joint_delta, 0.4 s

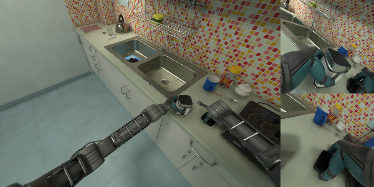R joints 84 17 -104 54 -124 61 -102, 745 -172 14, 0 0 -100, 90 -44 0, 76, tips 16 2 125, 21 93 126, 4 93 125, -13 91 121. L joints 33 9 -32 75 17 -29 82, 723 4 53, 39 -82 -42, -90 -43 0, 69, tips 15 -5 124, 21 -89 125, 4 -89 125, -12 -89 121. Torso joints 337. Camera 230 36 639, 59 31 -75, 46 -89 0

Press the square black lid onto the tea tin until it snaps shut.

R504503502506504505498484t501542494i499476500m500484499r501493500 L500500500501500500500485t501483499i500509500m500504499r500503500
